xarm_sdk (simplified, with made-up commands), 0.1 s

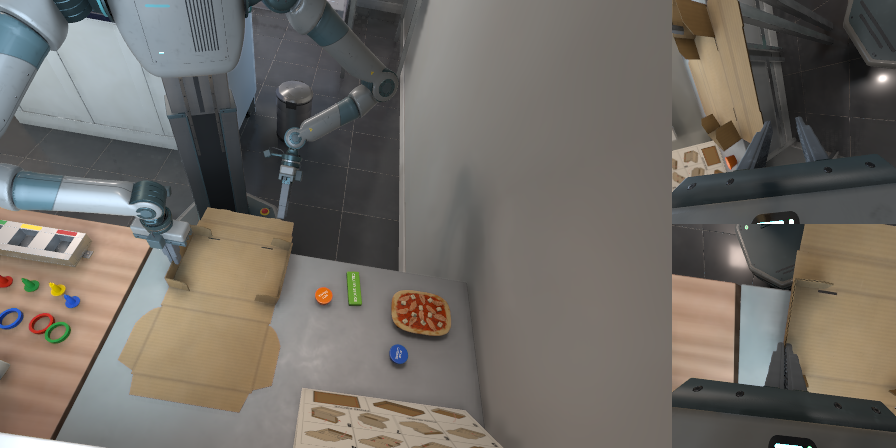R 466 -159 847, -1 -1 -100, 46 89 -1, 2. L 339 186 783, 62 -33 -71, -63 32 -71, 44. Base. Camera 1060 -5 1757, -52 29 -80, 34 93 12
right.set_servo_cartesian([465.9, -158.8, 847.5, -179.4, 0.0, 152.8])
right.set_gripper_position(13)
left.set_servo_cartesian([339.2, 185.7, 782.8, -135.1, -0.3, -117.4])
left.set_gripper_position(294)
base.move(0.0, 0.0, 0.0)

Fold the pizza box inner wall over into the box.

right.set_servo_cartesian([466.7, -157.0, 843.7, -180.1, -0.1, 152.6])
right.set_gripper_position(0)
left.set_servo_cartesian([340.9, 185.2, 783.0, -135.2, -0.3, -117.3])
base.move(0.2, 0.1, 0.0)
